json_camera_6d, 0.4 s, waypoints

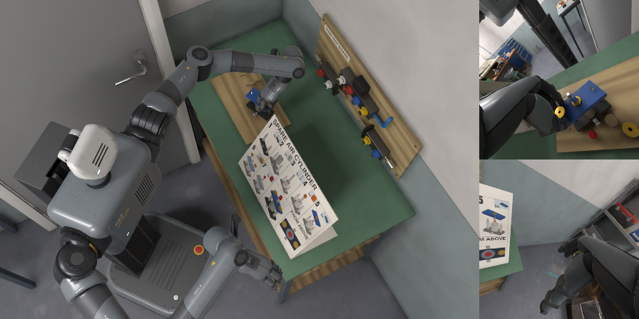R 59 319 1442, 4 40 91, 91 36 -20, 96, tips 17 -13 122, 29 106 124, 6 107 125, -18 107 121. L 110 -219 1885, 5 40 91, 71 -66 25, 26, tips 17 -26 123, 26 -70 124, 6 -66 124, -14 -43 57. Camera 1745, -4 -40 -91
{"right": {"position": [0.059, 0.319, 1.442], "rotation": [0.408, -0.841, 0.355, 0.912, 0.360, -0.196], "gripper": 0.096, "thumb": [0.017, -0.013, 0.122], "index": [0.029, 0.106, 0.124], "middle": [0.006, 0.107, 0.125], "ring": [-0.018, 0.107, 0.121]}, "left": {"position": [0.110, -0.219, 1.885], "rotation": [-0.700, -0.638, 0.321, 0.712, -0.657, 0.248], "gripper": 0.026, "thumb": [0.017, -0.026, 0.123], "index": [0.026, -0.070, 0.124], "middle": [0.006, -0.066, 0.124], "ring": [-0.014, -0.043, 0.057]}}

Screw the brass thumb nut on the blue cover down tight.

{"right": {"position": [0.058, 0.319, 1.442], "rotation": [0.409, -0.841, 0.355, 0.912, 0.360, -0.197], "gripper": 0.096, "thumb": [0.017, -0.013, 0.122], "index": [0.029, 0.106, 0.124], "middle": [0.006, 0.107, 0.125], "ring": [-0.018, 0.107, 0.121]}, "left": {"position": [0.112, -0.219, 1.883], "rotation": [-0.709, -0.630, 0.318, 0.703, -0.665, 0.252], "gripper": 0.026, "thumb": [0.017, -0.026, 0.123], "index": [0.025, -0.071, 0.125], "middle": [0.006, -0.065, 0.124], "ring": [-0.013, -0.043, 0.057]}}
